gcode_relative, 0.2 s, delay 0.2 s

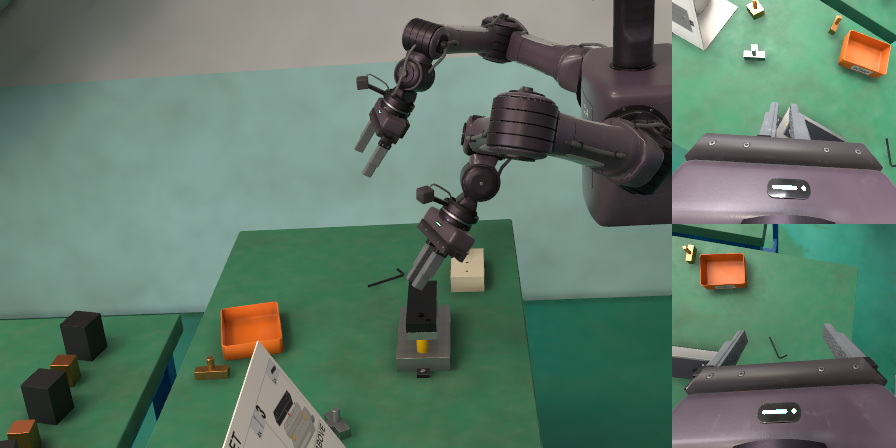R 572 -200 285, 56 3 -83, 20 -97 10, 110. L 456 205 202, 57 21 -80, 42 -91 6, 16. Base. Camera 363 1847 1053, 13 -91 -41, -99 -10 -9

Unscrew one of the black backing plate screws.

T1 G91 G1 X-0.1 Y-0.4 Z0.0 A0.1 B0.0 C0.0 S110.0
T2 G91 G1 X-16.8 Y-43.7 Z-13.6 A0.0 B3.0 C-0.6 S15.5
